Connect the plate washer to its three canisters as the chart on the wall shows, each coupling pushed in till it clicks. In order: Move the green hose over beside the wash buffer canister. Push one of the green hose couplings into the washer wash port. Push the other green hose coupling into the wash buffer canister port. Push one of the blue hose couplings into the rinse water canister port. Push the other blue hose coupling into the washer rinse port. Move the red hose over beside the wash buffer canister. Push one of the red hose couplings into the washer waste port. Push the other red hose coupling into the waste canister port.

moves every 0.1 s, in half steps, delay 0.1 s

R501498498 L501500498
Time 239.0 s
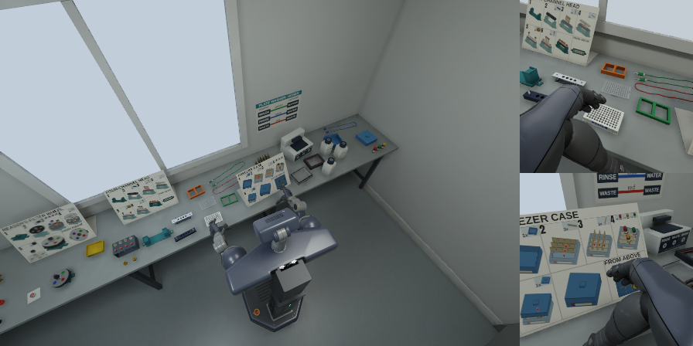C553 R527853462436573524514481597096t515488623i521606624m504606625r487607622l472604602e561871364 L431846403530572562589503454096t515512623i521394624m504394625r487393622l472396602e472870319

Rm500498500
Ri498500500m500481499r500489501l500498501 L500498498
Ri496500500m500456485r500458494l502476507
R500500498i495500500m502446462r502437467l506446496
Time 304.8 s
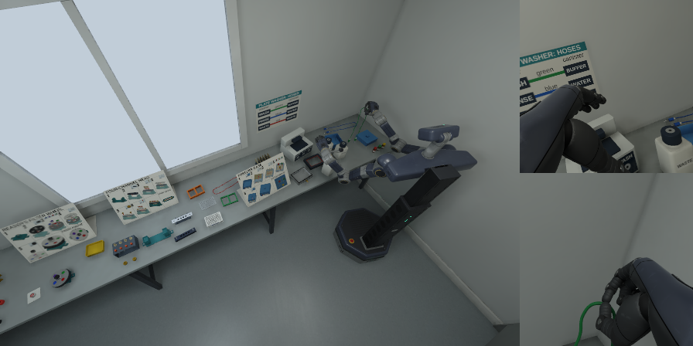C553 R711789630480567571525433570000t518537607i520551609m507544568r490542560l478540555e770826557 L619816555523572565533557425096t515512623i521394624m504394625r487393622l472396602e660855502

R504496499
hold
hold
hold
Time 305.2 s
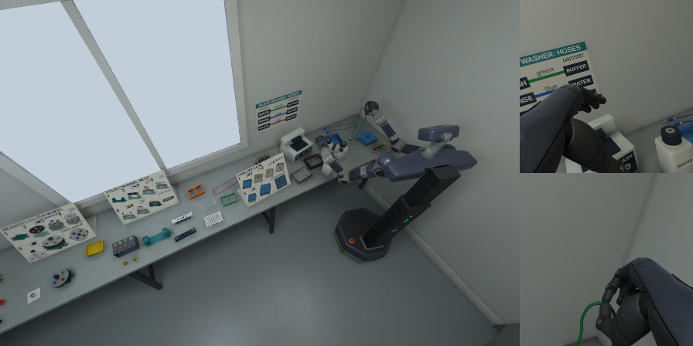C553 R711788630480567571525433570000t518537607i520551609m507544568r490542560l478540555e770826557 L619816555523572565533557425096t515512623i521394624m504394625r487393622l472396602e660855502

hold
hold
hold
hold
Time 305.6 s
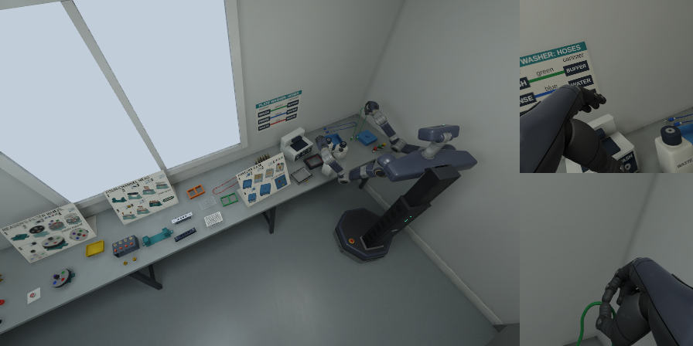C553 R711789630480567571525433570000t518537607i520551609m507544568r490542560l478540555e770826557 L619816555523572565533557425096t515512623i521394624m504394625r487393622l472396602e660855502

hold
hold
hold
hold
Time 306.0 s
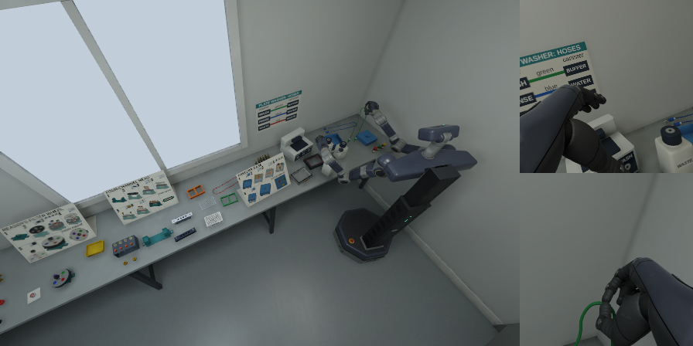C553 R711789630480567571525433570000t518537607i520551609m507544568r490542560l478540555e770826557 L619816555523572565533557425096t515512623i521394624m504394625r487393622l472396602e660855502

hold
hold
hold
hold
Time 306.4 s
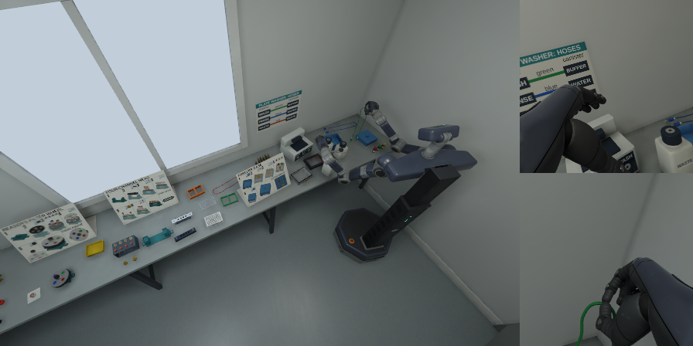C553 R711789630480567571525433570000t518537607i520551609m507544568r490542560l478540555e770826557 L619816555523572565533557425096t515512623i521394624m504394625r487393622l472396602e660855502

hold
hold
hold
hold
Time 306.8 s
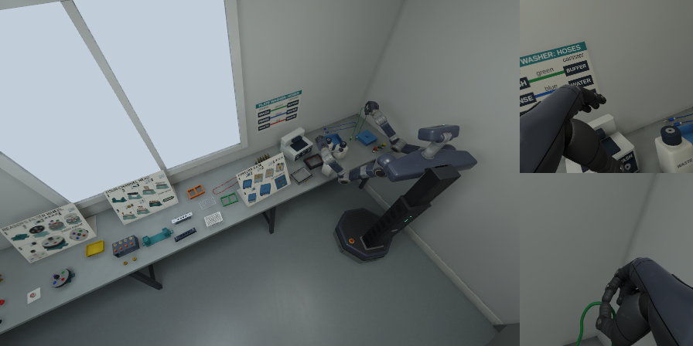C553 R711789630480567571525433570000t518537607i520551609m507544568r490542560l478540555e770826557 L619816555523572565533557425096t515512623i521394624m504394625r487393622l472396602e660855502

hold
hold
hold
hold
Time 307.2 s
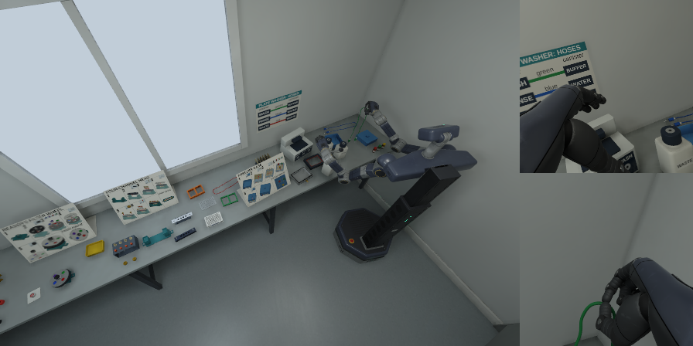C553 R711789630480567571525433570000t518537607i520551609m507544568r490542560l478540555e770826557 L619816555523572565533557425096t515512623i521394624m504394625r487393622l472396602e660855502

hold
hold
hold
hold
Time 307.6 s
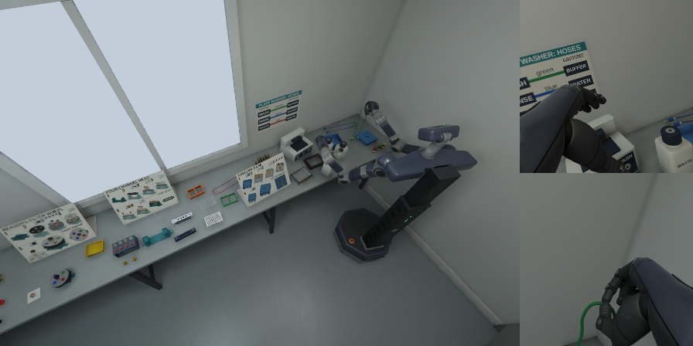C553 R711789630480567571525433570000t518537607i520551609m507544568r490542560l478540555e770826557 L619816555523572565533557425096t515512623i521394624m504394625r487393622l472396602e660855502

hold
hold
hold
hold
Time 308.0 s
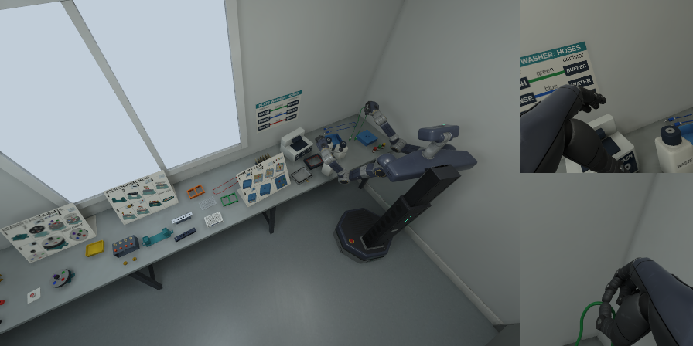C553 R711789630480567571525433570000t518537607i520551609m507544568r490542560l478540555e770826557 L619816555523572565533557425096t515512623i521394624m504394625r487393622l472396602e660855502

hold
hold
hold
hold
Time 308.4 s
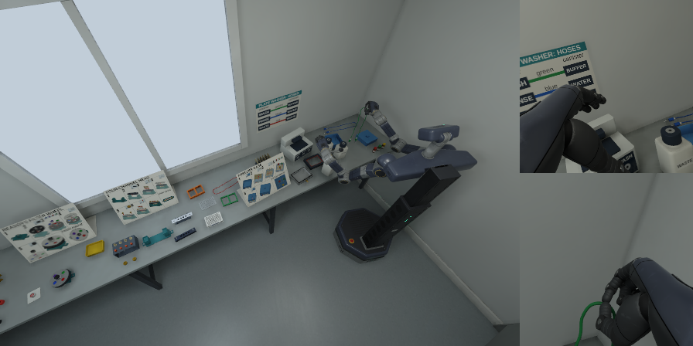C553 R711789630480567571525433570000t518537607i520551609m507544568r490542560l478540555e770826557 L619816555523572565533557425096t515512623i521394624m504394625r487393622l472396602e660855502

hold
hold
hold
hold
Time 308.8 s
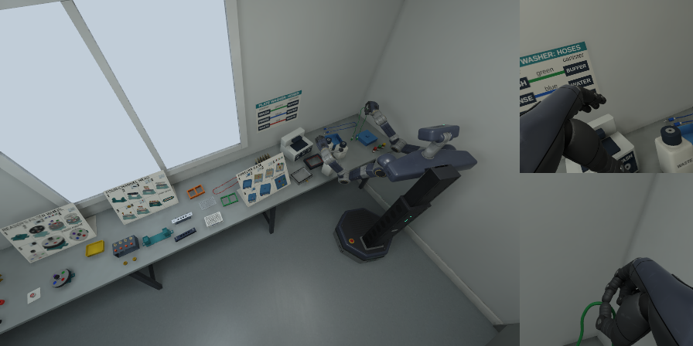C553 R711789630480567571525433570000t518537607i520551609m507544568r490542560l478540555e770826557 L619816555523572565533557425096t515512623i521394624m504394625r487393622l472396602e660855502

hold
hold
hold
hold
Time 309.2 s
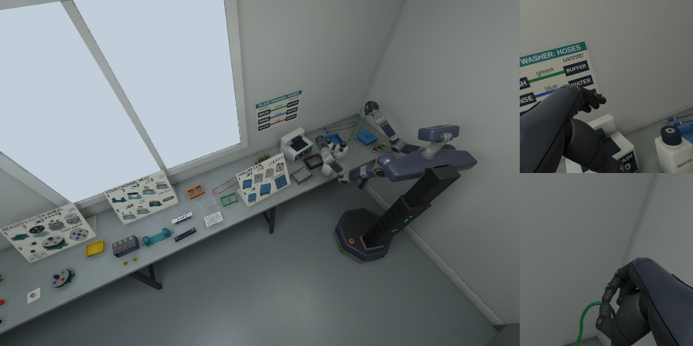C553 R711789630480567571525433570000t518537607i520551609m507544568r490542560l478540555e770826557 L619816555523572565533557425096t515512623i521394624m504394625r487393622l472396602e660855502

hold
hold
hold
R503502495
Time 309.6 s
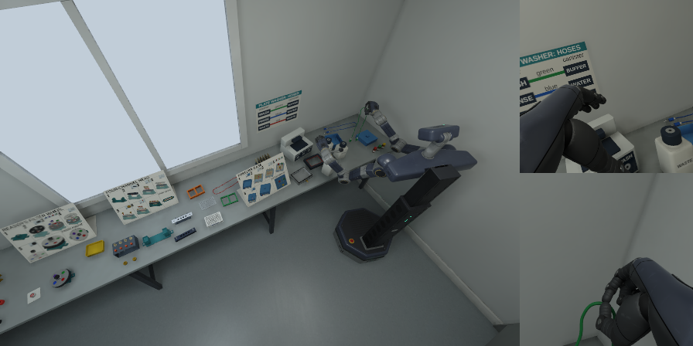C553 R711789630480567571525433570000t518537607i520551609m507544568r490542560l478540555e770826557 L619816555523572565533557425096t515512623i521394624m504394625r487393622l472396602e660855502

R506506492
R509512487
R514516482
R519524479
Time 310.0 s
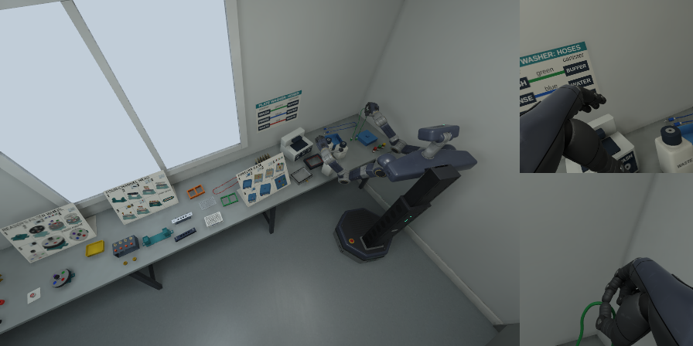C553 R712791628480567571525433570000t518537607i520551609m507544568r490542560l478540555e771828556 L619816555523572565533557425096t515512623i521394624m504394625r487393622l472396602e660855502

R527528477
R537532476
R547534474e541542490
R541538459
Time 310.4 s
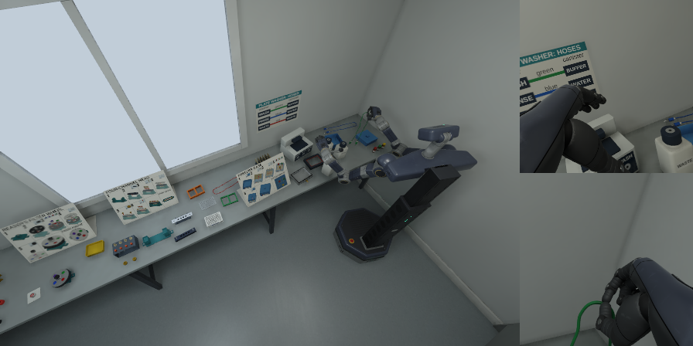C553 R719798624480567572525433570000t518537607i520551608m507544568r490542560l478540555e776836554 L619816555523572565533557425096t515512623i521394624m504394625r487393622l472396602e660855502

R524540440
R500540426
R479536417i500496497
R470536417496498499500t500504498m500500499r500500499
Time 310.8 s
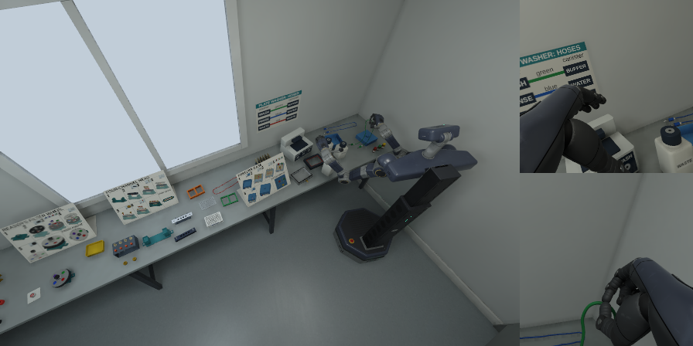C553 R722806610480567572525433570000t518537607i520551608m507544568r490542560l478540555e781845549 L619815555523572565533557425096t515512623i521394624m504394625r487393622l472396602e660855502

R469540419492494500500l500500499
R470542423490494501500t501505498i501495497m500500498r500500498l500500498
R470546425488494501500t501503498i501496497
R471548427486492502500l501500500
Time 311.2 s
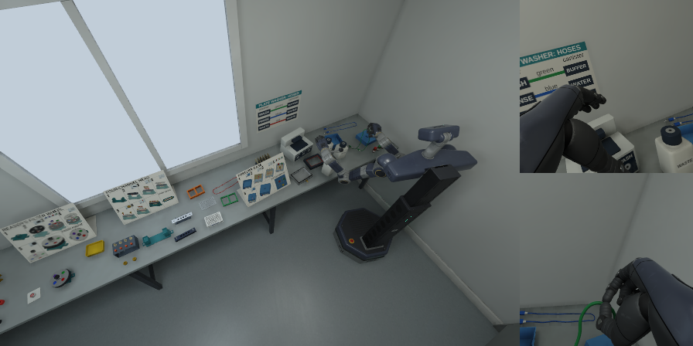C553 R714816593477571567522437574000t517537607i519551608m507544566r490542559l478540553e777850542 L619815555523572565533557425096t515512623i521394624m504394625r487393622l472396602e660855502

R473550426484490502500m500500501r500500501e492514475
R473554428484490502500t500503499
R474556432482490503500l500500501
R477558436482488503500m500500501r500500501
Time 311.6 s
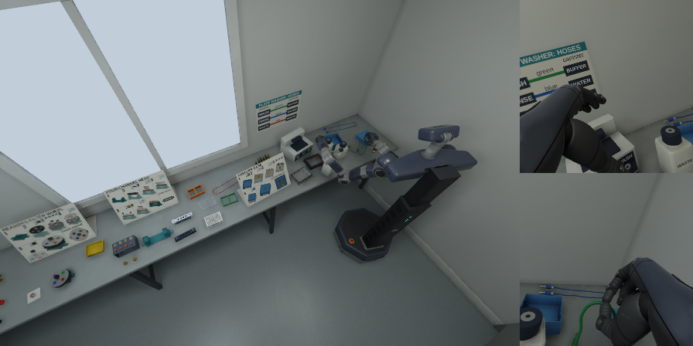C553 R707828576472578556518446583000t518537606i519551608m507544567r490542559l479540554e776854535 L619815555523572565533557425096t515512623i521394624m504394625r487393622l472396602e660855502

R480560437482488503500
R480564437482488503500
R480566439480488503500
R483568442480488503500
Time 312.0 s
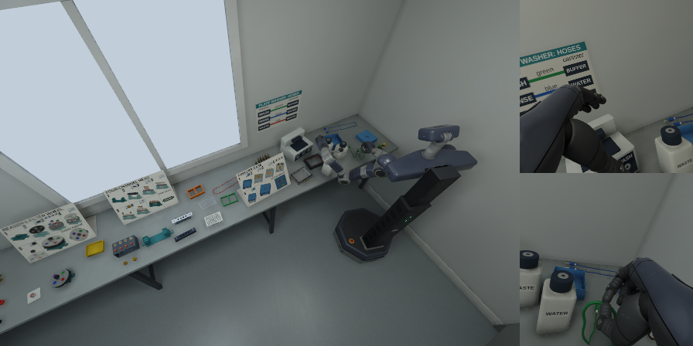C553 R702842562466584542511459590000t518537606i519551608m507544568r490542560l478540554e777859528 L619815555523572565533557425096t515512623i521394624m504394625r487393622l472396602e660855502

R484570446482488503500
R484574446482488503500
R485576448482488503500
R488578452482488503500
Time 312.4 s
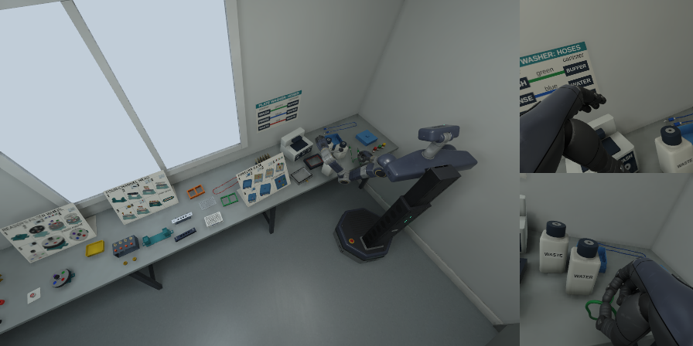C553 R698859550461588527503472596000t518537606i519551608m507544568r490542560l478540554e781864520 L619815555523572565533557425096t515512623i521394624m504394625r487393622l472396602e660855502

R489580455484490502500
R485582458486490502500
R484582461488492501500e521508486
R486578469488494503500
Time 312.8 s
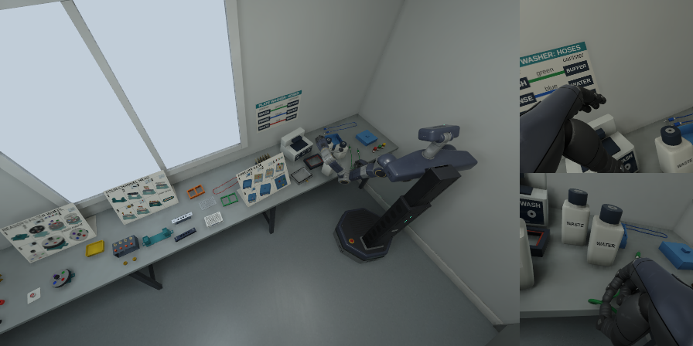C553 R694875541459590515496482598000t518537606i519551608m507544568r490542560l478540554e788867514 L619815555523572565533557425096t515512623i521394624m504394625r487393622l472396602e660855502

R488572476490494502500
R491560482
R495546487498498500500
R496530493
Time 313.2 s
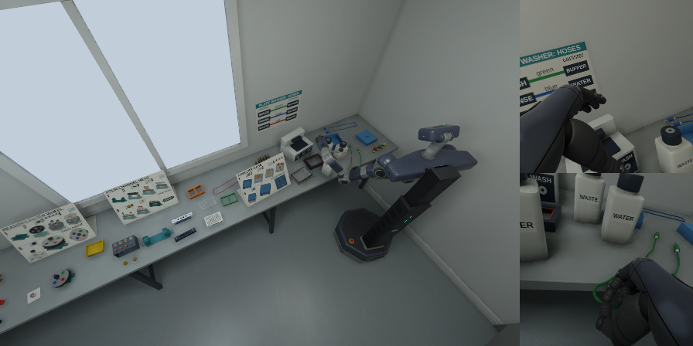C553 R691891535457590507493489599000t517537606i519551608m507544568r490542560l478540554e791869511 L619815555523572565533557425096t515512623i521394624m504394625r487393622l472396602e660855502

R499518494
R499508496
hold
hold
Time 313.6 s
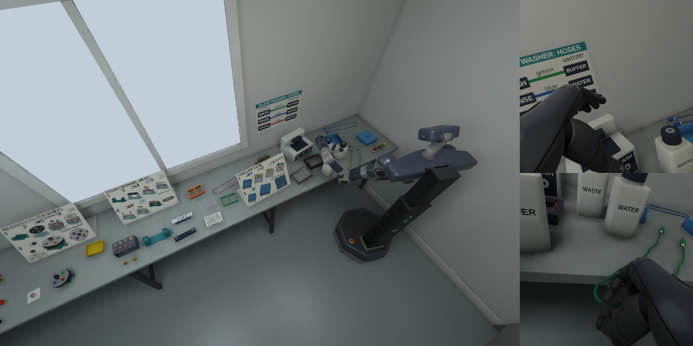C553 R690896534457590506492489599000t517537607i519551608m507544568r490542560l478540554e791869511 L619816555523572565533557425096t515512623i521394624m504394625r487393622l472396602e660855502

hold
hold
hold
R502498501
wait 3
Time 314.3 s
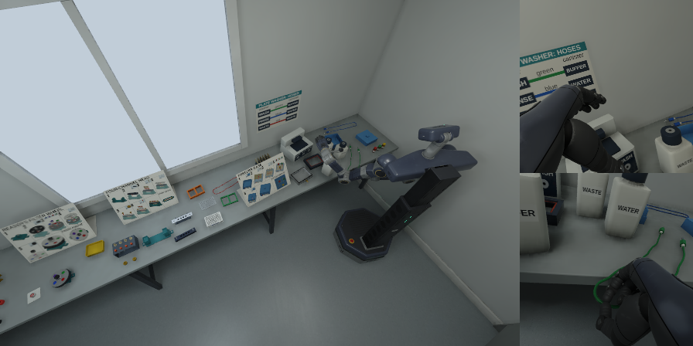C553 R690896534457590506492489599000t517537607i519551608m507544568r490542560l478540554e791869511 L619816555523572565533557425096t515512623i521394624m504394625r487393622l472396602e660855502

Rt500501500i500500499m500500501r500500501l501500501
Rt499491504i498512503m499499503r500500502l500500502
Rt497479507i496526505m499499505r499500503l500500503
Rt497479504i496528504m500500505
Rt498484501m500500502r500500502l500500502
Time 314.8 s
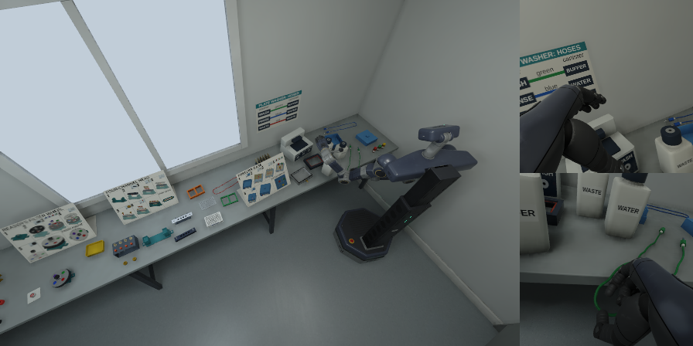C553 R690896534457590506492489599018t516523612i516570613m506543572r490542563l478540557e791869511 L619815555523572565533557425096t515512623i521394624m504394625r487393622l472396602e660855502

Rt500492499m500500502r500500502
R501488498
R501470498r500499501l501499501
R502450500
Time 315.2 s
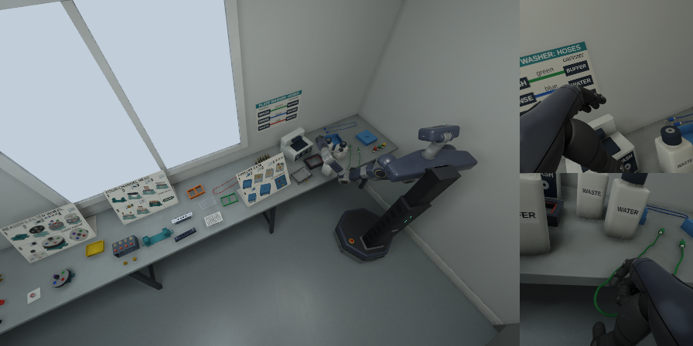C553 R690894534457590506492489599036t515512612i515582613m506543574r490542565l478540558e791869511 L619815555523572565533557425096t515512623i521394624m504394625r487393622l472396602e660855502

R502432500r500499501
R501428498
R501434498
R501454498
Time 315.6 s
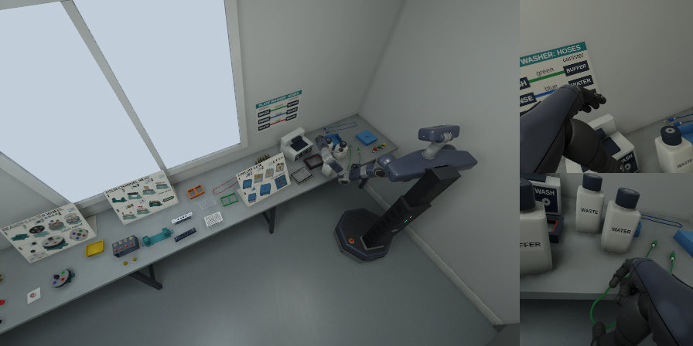C553 R690880534457590506492489599036t515512612i515582613m506543574r490540566l479539559e787867514 L619816555523572565533557425096t515512623i521394624m504394625r487393622l472396602e660855502

R502480500
hold
hold
hold
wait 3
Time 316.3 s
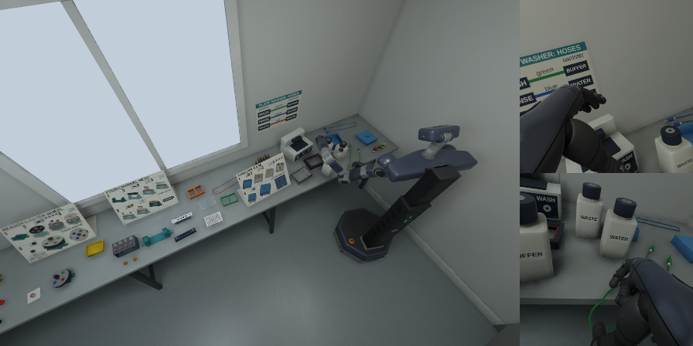C553 R690876534457590506492489599036t515512612i515582613m506543574r490540566l479539559e785866515 L619815555523572565533557425096t515512623i521394624m504394625r487393622l472396602e660855502

hold
Lm500501500
Li498500500m500515500r500508501l500501501
Li496500500m500547485r500538496l502520507
Li495500500m501554465r502562471l505552498
Lm502539454r502552451l507561471
Li498500500m502516466r503524452l505539452
